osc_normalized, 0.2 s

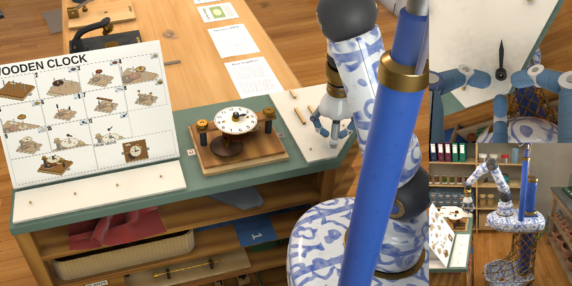R 397 -58 940, -1 -1 -100, -85 -53 1, 27, tips 0 -21 132, 19 11 133, -19 11 133. Base. Camera -460 483 1788, 73 -19 -65, -29 -95 -5

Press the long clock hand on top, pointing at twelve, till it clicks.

[0.004, 0.000, -0.072, 0.001, -0.001, -0.016, 0.74, 0.000, 0.007, 0.000, -0.012, -0.007, 0.000, 0.012, -0.003, 0.001, 0.000, 0.000, 0.000]
